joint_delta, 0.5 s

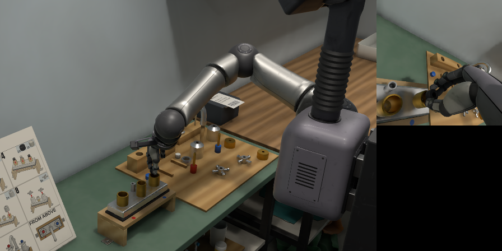R joints 106 17 68 106 -106 -96 135, 468 -6 139, 0 0 -100, 68 -73 0, 14, tips 13 25 105, 20 51 106, 5 52 105, -8 35 49. Torso joints 772. Base. Camera -210 1127 928, 41 -79 -45, -87 -49 7

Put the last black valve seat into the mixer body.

R491499487504489510511487t501508498i499495499m500497499r500500500 B500500500
